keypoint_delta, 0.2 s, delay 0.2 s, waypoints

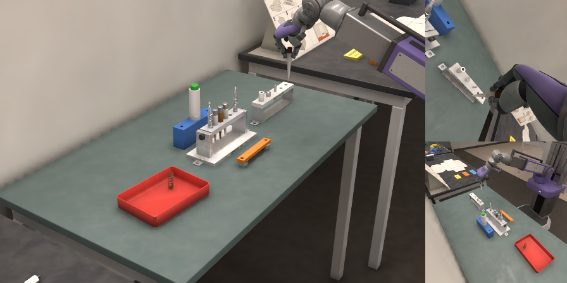R 236 604 1731, 24 91 34, -82 0 57, 9, tips 15 36 122, 24 60 122, 7 61 123, -8 29 64, -17 31 56. Base. Camera 824, 0 47 89, 100 0 0

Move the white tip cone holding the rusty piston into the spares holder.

R492545580491500507507500497t501518493i499493498m499489495r500500498l501500501 B500500500
